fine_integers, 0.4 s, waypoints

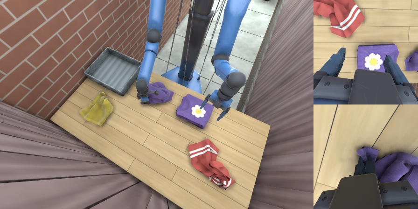R 615 -56 18, 0 0 -100, -77 -64 0, 6. L 576 359 239, 37 -7 -93, -17 -99 0, 94. Base. Camera 958 272 977, -34 -23 -91, -50 86 -3
61531,-5625,1764,28462,-13264,41,646,57578,35860,23862,30388,-2615,5952,9400,0,0,0

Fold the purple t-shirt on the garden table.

61028,-5893,6232,28471,-13268,32,735,57637,35857,23826,30392,-2616,5943,9400,13,10,3
